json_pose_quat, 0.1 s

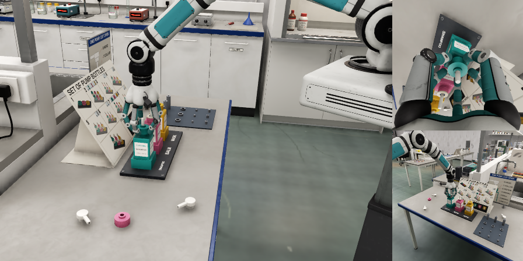R 637 302 143, 1 0 -100, 100 4 1, 48, tips 0 -32 147, 30 -10 147, 19 26 147, -19 26 146, -31 -10 146. Base. Camera -166 1035 633, 56 -71 -42, -77 -63 4
{"arm": {"position": [0.637, 0.302, 0.143], "rotation": [0.002, 0.693, 0.721, 0.002], "gripper": 0.048, "thumb": [0.000, -0.032, 0.147], "index": [0.030, -0.010, 0.147], "middle": [0.019, 0.026, 0.147], "ring": [-0.019, 0.026, 0.146], "little": [-0.031, -0.010, 0.146]}, "base": [0.000, 0.000, 0.000]}

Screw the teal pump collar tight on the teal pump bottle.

{"arm": {"rotation": [0.001, 0.520, 0.854, 0.001], "index": [0.030, -0.009, 0.147], "middle": [0.019, 0.026, 0.146], "ring": [-0.019, 0.025, 0.146]}}
